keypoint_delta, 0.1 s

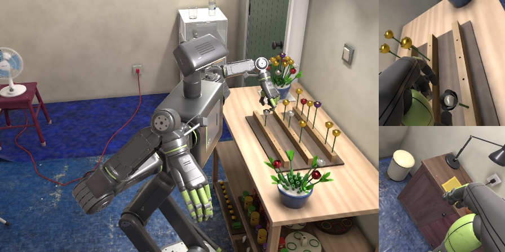R 3 715 768, -1 100 0, 57 0 -82, 96, tips 15 -12 123, 21 106 124, 4 106 125, -13 107 122, -28 104 102. L 376 993 1732, -1 100 0, -46 -1 89, 28, tips 16 -17 107, 16 -77 108, 6 -43 74, -10 -40 66, -22 -40 59. Base. Camera 1149, -1 53 85, 100 2 0

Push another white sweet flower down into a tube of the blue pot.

R500500500500500500500500500t500500500 L499507499499499505503499497t500500500i500500500m500500500r500500500l500500500
